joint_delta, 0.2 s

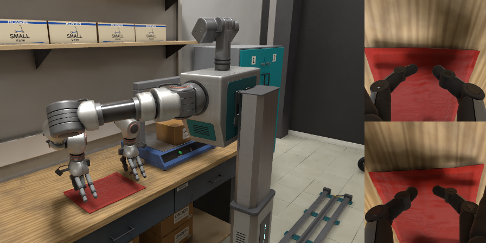R joints 71 -7 -94 69 -113 81 88, 474 136 68, 11 -1 -99, -98 16 -11, 23, tips 0 -21 144, 23 97 134, 0 19 146, -23 102 130. L joints 87 63 -116 94 -97 56 24, 515 396 66, 11 -1 -99, 98 -16 11, 22, tips 0 20 145, 23 -103 129, 0 -19 146, -23 -103 129. Torso joints 847. Base. Camera -530 1085 706, 56 -78 -27, -81 -58 0

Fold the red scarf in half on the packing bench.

R483495494546504513548501t500500500i500505495m500500500r500500500 L516537467556489513517500t500500500i500500500m500499500r500500500 B500500500
